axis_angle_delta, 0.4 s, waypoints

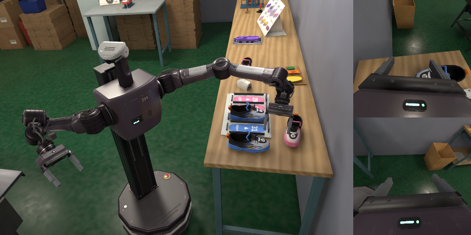R 287 -447 278, 76 14 -64, 41 -86 30, 110. L 631 417 160, 32 -70 -64, -91 -42 0, 96. Base. Camera 1174 -531 1061, -65 46 -60, 64 76 -12

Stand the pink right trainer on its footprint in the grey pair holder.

right position: 0.1 0.2 0.1; rotation: -0.93 -0.30 -0.22 0.2
left position: 0.0 0.2 -0.1; rotation: 0.52 -0.81 0.28 0.1
base: -0.2 10.4 0.2
